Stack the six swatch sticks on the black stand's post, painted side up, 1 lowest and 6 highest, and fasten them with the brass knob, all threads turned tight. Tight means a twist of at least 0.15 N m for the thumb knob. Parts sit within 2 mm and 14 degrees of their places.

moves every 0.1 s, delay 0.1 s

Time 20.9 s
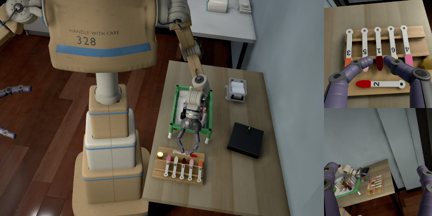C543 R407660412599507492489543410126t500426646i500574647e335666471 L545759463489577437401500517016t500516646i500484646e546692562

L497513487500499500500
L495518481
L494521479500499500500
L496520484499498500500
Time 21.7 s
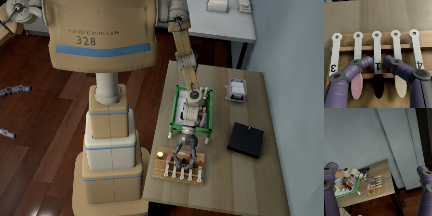C543 R407660412599507492489543410126t500426646i500574647e335666472 L543773453491577437401500515016t500516646i500484646e541699550

hold
L500499501
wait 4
L501498502
hold
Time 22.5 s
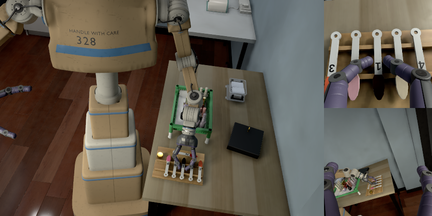C543 R407660412599507492489543410126t500426646i500574647e335666471 L543774452491577437401500515016t500516646i500484646e541699549

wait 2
Lt500495500i500505500
hold
Lt500495500i500505500
Lt500499499i500502499
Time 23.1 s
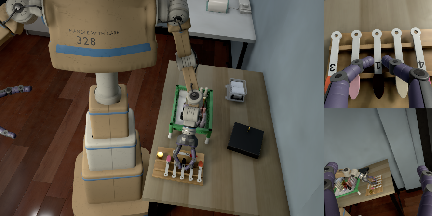C543 R407660412599507492489543410126t500426646i500574647e335666471 L543774453491577437401500515010t500513646i500487647e541699550

Lt500495497i500509496
Lt500490495i500516493
Lt500487494i500519491
Li500518492
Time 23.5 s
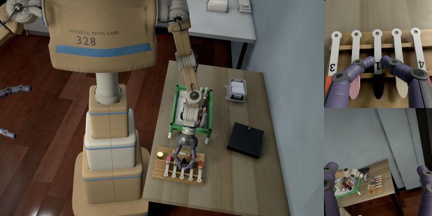C543 R407660412599507492489543410126t500426646i500574647e335666471 L543774453491577437401500515007t500512645i500488646e541699550

L500495501t500488495
L500486501
L507477502500497500500e507496508
L518472504500492500500
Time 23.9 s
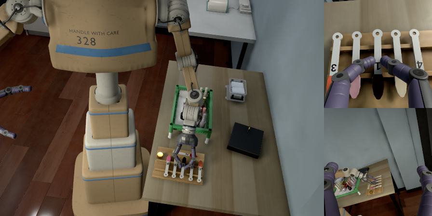C543 R407660412599507492489543410126t500426646i500574647e335666471 L543771453491577437401500515006t500512645i500489646e541698551

L532474507500488500500
L545482511500486500500
L552490515500486500500
L554494519499486500500
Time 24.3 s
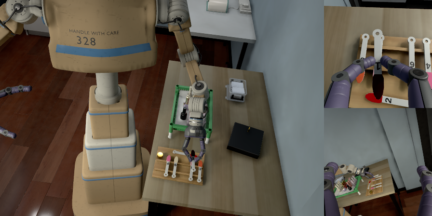C543 R407660412599507492490543410126t500426646i500574647e335666471 L555762456501577436400500499006t500512645i500489646e545696556

L553496523500487500500
L552495526500486500500
L548495529500486500500
L547495534500486499500e507489516
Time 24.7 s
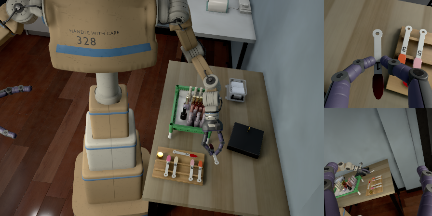C543 R407660412599507492489543410126t500426646i500574647e335666471 L578760465513577438402500479006t500512645i500489646e549692561

L543494537500487499500
L540494541500486500500
L537495545500486500500
L532495546500487499500
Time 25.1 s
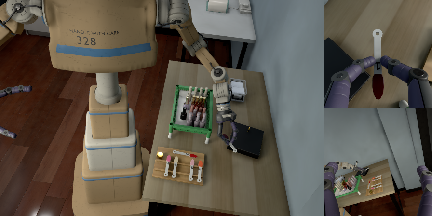C543 R407660413599507492489543410126t500426646i500574647e335666471 L597758482525577442408500460006t500512645i500489646e551687569

L529496549500486499500
L526497550500486500500
L522500548500486500500
L515504540500486500500
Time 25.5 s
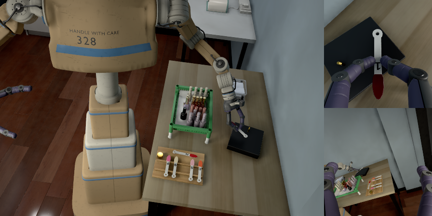C543 R407660413599507492489543410126t500426646i500574647e335666471 L609756502537577448418500443006t500512645i500489646e547683577

L509508526500490499500e491500505
L504510513500495499500
L501508505
hold
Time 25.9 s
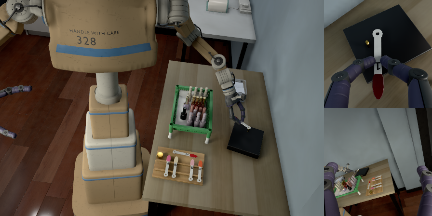C543 R407660412599507492489543410126t500426646i500574647e335666471 L614759515544577453427500432006t500512645i500489646e544682580

L500500501
hold
hold
L504499506501499501500
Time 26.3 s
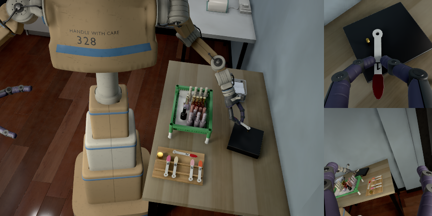C543 R407660413599507492489543410126t500426646i500574647e335666471 L614760515544577453427500431006t500512645i500489646e543683579

L509499511
L509501511501499501500
L505503508501499501500
L502502504
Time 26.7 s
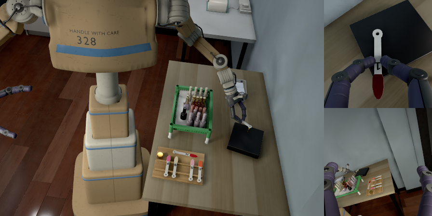C543 R407660413599507492489543410126t500426646i500574647e335666471 L617761518544578455428500430006t500512645i500489646e545682579

hold
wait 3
L500500501
L499501501
L499502501
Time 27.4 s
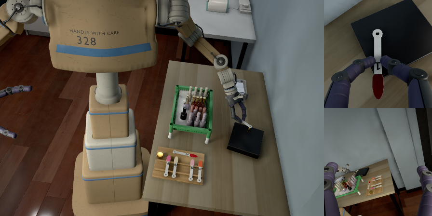C543 R407660413599507492489543410126t500426646i500574647e335666471 L617762519544578456429500430006t500512645i500489646e546682579

L500502501
L500502501
L500502501
hold
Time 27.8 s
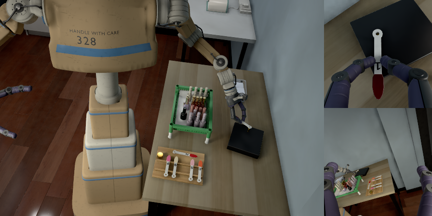C543 R407660413599507492489543410126t500426646i500574647e335666471 L617763519544578455429500430006t500512645i500489646e546682579

L500500501
hold
hold
L500505501
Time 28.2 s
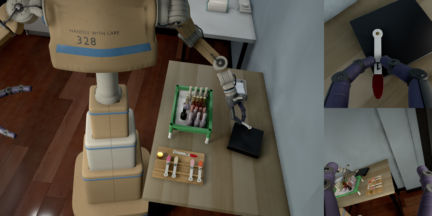C543 R407660413599507492489543410126t500426646i500574647e335666471 L617764519544578456429500430006t500512645i500489646e546682578

L499510501
L500511501
L500508501
L500504501
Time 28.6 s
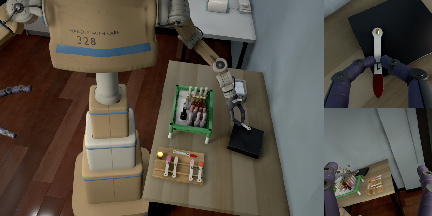C543 R407660412599507492489543410126t500426646i500574647e335666471 L617767519544578455429500430006t500512645i500489646e546684576

hold
hold
Lt500492497i500514494
Lt500497499i500505498
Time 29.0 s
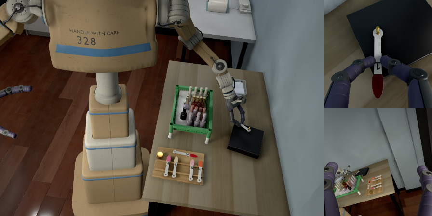C543 R407660413599507492489543410126t500426646i500574647e335666471 L617768519544578456429500430007t500512645i500488646e546684576

Lt500501500i500499500
Lt500503500i500497500
hold
hold
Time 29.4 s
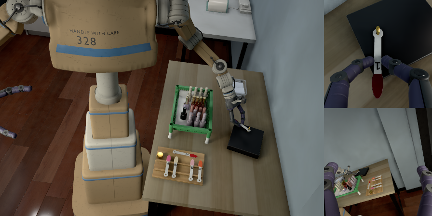C543 R407660413599507492489543410126t500426646i500574647e335666471 L617768519544578456429500430011t500514645i500486646e546684576

hold
L500495500
L500490500t500501500
L500482501t500501500i500499500
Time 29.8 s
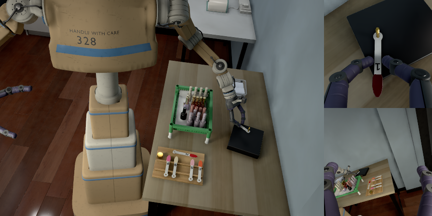C543 R407660413599507492489543410126t500426646i500574647e335666471 L617767519544578455429500430013t500515645i500485646e546684576

L500476502
L500477501t500501500
L500482501t500501501
L500489501
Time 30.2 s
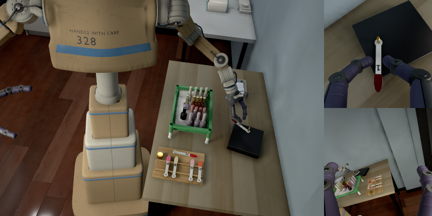C543 R407660413599507492489543410126t500426646i500574647e335666471 L617759519544578456429500430015t500516645i500485646e545681580

Li500499500
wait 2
Lt500503501i500497501
Lt500517505i500483505
Lt500535505i500463505
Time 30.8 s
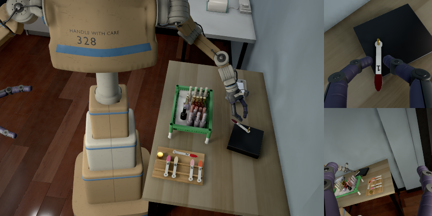C543 R407660413599507492489543410126t500426646i500574647e335666471 L617757519544578456429500430017t500517646i500483646e545680581

Lt500545500i500451500
Lt500539495i500458495
Lt500524495
Lt500513497
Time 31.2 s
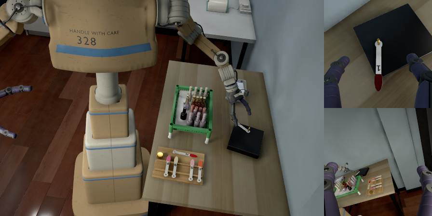C543 R407660413599507492489543410126t500426646i500574647e335666471 L617757519544578456429500430109t500563649i500437650e545680581

Li500496499
Lt500502499
Lt500503497i500504500
Lt500491504i500516505
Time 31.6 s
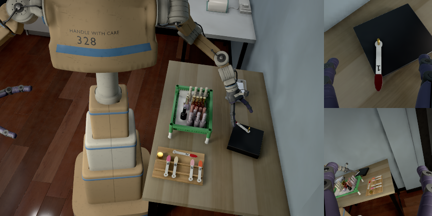C543 R407660413599507492489543410126t500426646i500574647e335666471 L617757519544578456429500430126t500576646i500426647e545680581

Lt500488505i500519505
Lt500488505i500519504
Lt500487504i500519503
Lt500488503i500519501
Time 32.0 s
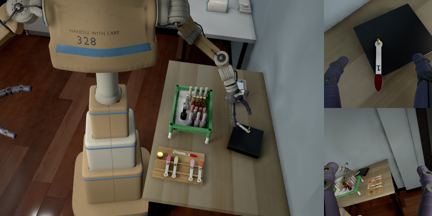C543 R407660413599507492489543410126t500426646i500574647e335666471 L617757519544578456429500430105t500565650i500444651e545680581

Lt500490502i500518500
Lt500493501i500513499
Lt500494501i500510499
Lt500494500i500508498
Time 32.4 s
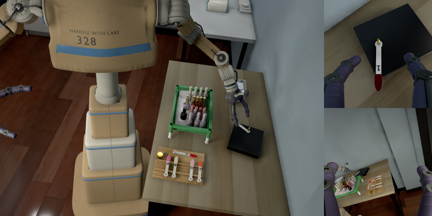C543 R407660413599507492489543410126t500426646i500574647e335666471 L617757519544578456429500430071t500553653i500465652e545680581

Lt500495500i500507498
Lt500496500i500506498
Lt500495499i500505497
L499498496506503497500t500503493i500493484
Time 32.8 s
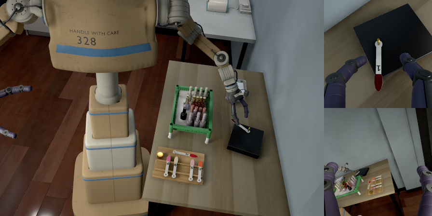C543 R407660413599507492489543410126t500426646i500574647e335666471 L617757519544578456429500430055t500546653i500474650e545680581

L497496487516510492500t500503493i500493482
L494495474523517489500t500498491i500493485e519499490
L490496462526521489500t500492489i500502493e528501480
L486497455526523491500t500489488i500508498e532504470
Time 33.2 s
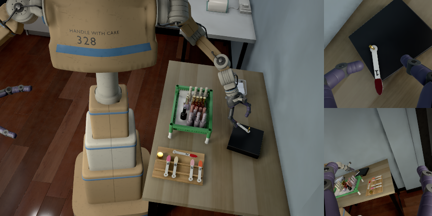C543 R407660413599507492489543410126t500426646i500574647e335666471 L615756511546583468419525447057t500544645i500470632e549680579

L482498452524524494500t500488488i500505500e532506462
L478498453521524496500t500491492i500505500
L474498455517524499500t500493496i500504500
L469498460513524502500t500495499
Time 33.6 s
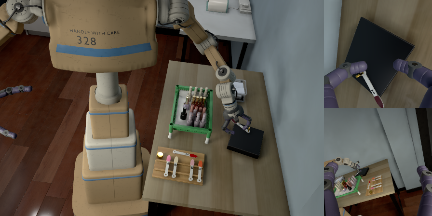C543 R407660412599507492489543410126t500426646i500574647e335666471 L608756491544588481410543489036t500530631i500477631e562682564

L464498462510526504500t500495500
L460498469506526506500t500495500e500510471
L455499474504527507500t500495499i500502499
L452499482503529507500t500495498i500506498
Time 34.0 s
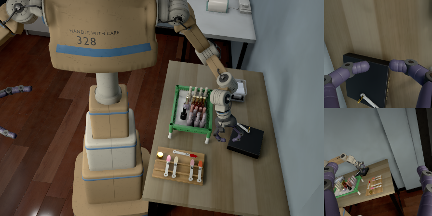C543 R407660412599507492489543410126t500426646i500574647e335666472 L592756475532592478412537529027t500524631i500480631e565687550

L449499488502530507500t500500499i500502499
L447499495502531507500t500498499i500505498
L448500500503532507500t500500501i500497501
L448503504505534506500e509496488
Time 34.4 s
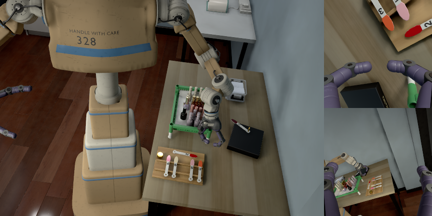C543 R407660412599507492489543410126t500426646i500574647e335666472 L570756470512595472431529566020t500521629i500484629e564689545

L448509507507536506500e516490481
L455517509509537506500e519488473
L467525508510537506500e511493467
L479527506512538507500e505495458
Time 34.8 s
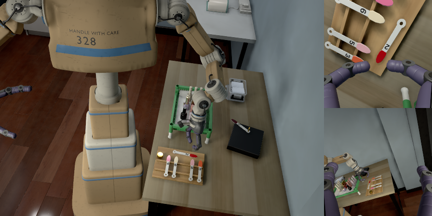C543 R407660412599507492489543410126t500426646i500574647e335666472 L550761472493598481473516595024t500521630i500480630e569686538

L489523503513539508500e504490446
L498514501511530507500e504488452
L502504500506514503500e501493474
L500499501e500498492
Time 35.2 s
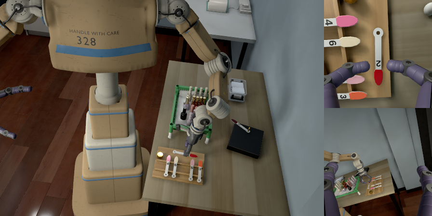C543 R407660412599507492489543410126t500426646i500574647e335666472 L546770473480598504520500598024t500521630i500480630e572683519

hold
hold
L500509500
L500518500499500500500
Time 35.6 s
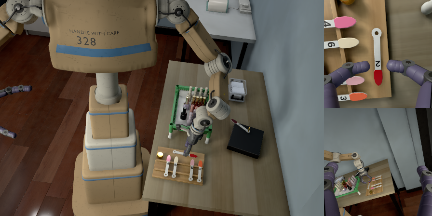C543 R407660413599507492489543410126t500426646i500574647e335667472 L545770473480598504520500598024t500521630i500480630e572682518

L500516501
L500511502
L500505502
hold
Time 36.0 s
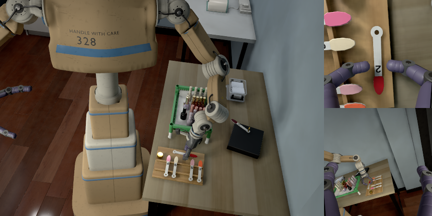C543 R407660412599507492489543410126t500426646i500574647e335667472 L545777473480598504520500598024t500521630i500480630e570684517

L500499501500500500500
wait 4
L500500501
hold
L500500500
